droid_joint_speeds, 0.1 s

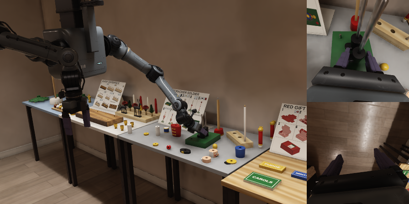R joints -27 110 14 125 -68 6 134, 349 -417 1160, 0 0 -100, 0 100 0, 94. L joints 40 40 -80 61 -23 -66 -33, 522 487 856, 31 70 -64, 91 -40 0, 48. Torso joints 610. Base. Camera 1230 -1268 1532, -50 83 -23, 86 50 -7

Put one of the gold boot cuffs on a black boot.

[0.00, 0.00, 0.00, 0.00, 0.00, 0.00, 0.00, 0.00, -0.15, 0.16, 0.31, 0.64, -0.31, -0.48, 0.15, 0.49, 0.000, 0.000, 0.000, 0.00]
